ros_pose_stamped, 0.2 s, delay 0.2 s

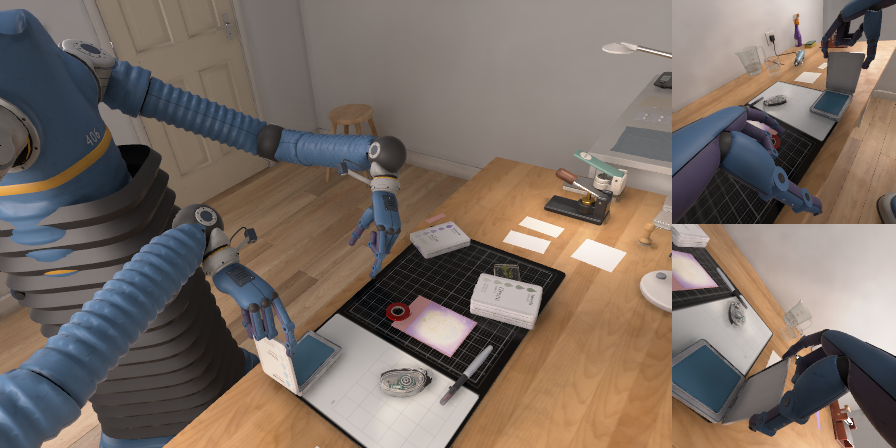R 472 -399 131, 6 -25 -97, 72 -66 22, 63, tips 15 -13 142, 15 96 142, 7 34 73, -9 32 65. L 659 -158 100, -47 -13 -87, -28 96 2, 74, tips 15 20 141, 15 -103 142, 6 -34 81, -9 -32 70. Camera 638 -938 731, -3 82 -57, 99 -5 -12
right_pose: {position: {x: 0.4723, y: -0.3994, z: 0.1305}, orientation: {x: 0.911, y: 0.393, z: -0.019, w: 0.127}}
right_gripper: {position: 0.0625}
right_thumb: {thumb_x: 0.0154, thumb_y: -0.0125, thumb_z: 0.1417}
right_index: {index_x: 0.0148, index_y: 0.0956, index_z: 0.1418}
right_middle: {middle_x: 0.0068, middle_y: 0.0344, middle_z: 0.0732}
right_ring: {ring_x: -0.0087, ring_y: 0.0324, ring_z: 0.0646}
left_pose: {position: {x: 0.6590, y: -0.1584, z: 0.0999}, orientation: {x: 0.140, y: -0.957, z: 0.029, w: 0.252}}
left_gripper: {position: 0.0738}
left_thumb: {thumb_x: 0.0148, thumb_y: 0.0200, thumb_z: 0.1410}
left_index: {index_x: 0.0146, index_y: -0.1033, index_z: 0.1421}
left_middle: {middle_x: 0.0063, middle_y: -0.0344, middle_z: 0.0805}
left_ring: {ring_x: -0.0090, ring_y: -0.0316, ring_z: 0.0703}

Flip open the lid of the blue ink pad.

right_pose: {position: {x: 0.4316, y: -0.4426, z: 0.1117}, orientation: {x: 0.933, y: 0.333, z: -0.058, w: 0.121}}
right_gripper: {position: 0.0477}
right_thumb: {thumb_x: 0.0156, thumb_y: -0.0076, thumb_z: 0.1427}
right_index: {index_x: 0.0149, index_y: 0.0909, index_z: 0.1420}
right_middle: {middle_x: 0.0067, middle_y: 0.0344, middle_z: 0.0731}
right_ring: {ring_x: -0.0087, ring_y: 0.0328, ring_z: 0.0648}
left_pose: {position: {x: 0.7371, y: -0.1026, z: 0.0987}, orientation: {x: 0.091, y: -0.982, z: 0.016, w: 0.165}}
left_gripper: {position: 0.0744}
left_thumb: {thumb_x: 0.0149, thumb_y: 0.0201, thumb_z: 0.1410}
left_index: {index_x: 0.0145, index_y: -0.1031, index_z: 0.1421}
left_middle: {middle_x: 0.0063, middle_y: -0.0344, middle_z: 0.0807}
left_ring: {ring_x: -0.0089, ring_y: -0.0314, ring_z: 0.0707}
